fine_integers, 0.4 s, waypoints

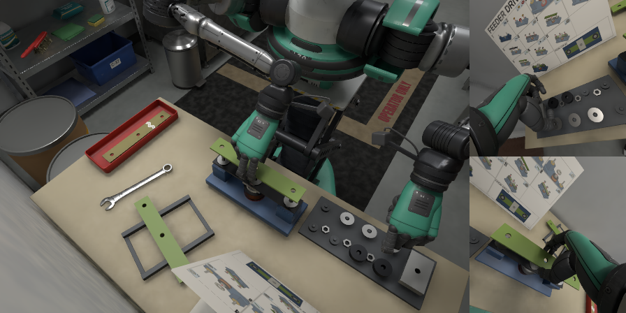R 446 77 982, -1 -5 -100, 100 1 -1, 35, tips 15 20 124, 23 70 125, 6 70 125, -10 43 56, -22 42 51. L 407 376 952, -1 0 -100, -98 -19 1, 24, tips 17 -20 106, 16 -74 107, 6 -43 74, -10 -40 66, -21 -39 60. Base. Camera 772 282 1542, -46 -38 -80, -60 80 -3
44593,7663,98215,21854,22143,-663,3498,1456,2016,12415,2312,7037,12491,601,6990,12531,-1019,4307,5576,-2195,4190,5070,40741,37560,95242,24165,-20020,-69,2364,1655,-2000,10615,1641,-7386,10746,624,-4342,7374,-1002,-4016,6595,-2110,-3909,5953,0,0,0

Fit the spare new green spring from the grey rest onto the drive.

44604,7709,97646,21956,22003,-700,2035,1520,3808,12020,2239,6263,12319,569,6007,12222,-1032,4335,5563,-2154,4189,5064,40712,37556,95259,24164,-20021,-67,2385,1649,-2009,10607,1619,-7385,10788,625,-4353,7356,-1008,-4011,6569,-2081,-3914,5965,17,-8,-2
